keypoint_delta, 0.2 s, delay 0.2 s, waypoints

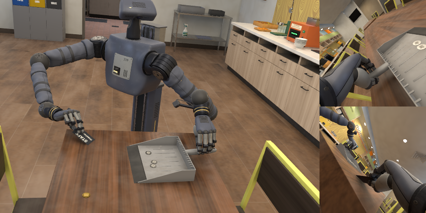R -264 626 1130, 57 53 -63, 55 -82 -18, 0, tips 17 39 124, 24 49 125, 5 48 123, -10 43 56, -22 42 51. L 223 608 1038, 6 96 -27, -8 27 96, 19, tips 15 -27 124, 21 -62 125, 5 -61 125, -13 -60 121, -27 -58 110. Camera 661, 4 39 92, 99 -11 0

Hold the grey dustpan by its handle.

R501499500497502500498502500t506531484i494483492m500488493r500499500l501500500 L494500499510495486507503515t500489497i500506498m500503499r500501500l500500500
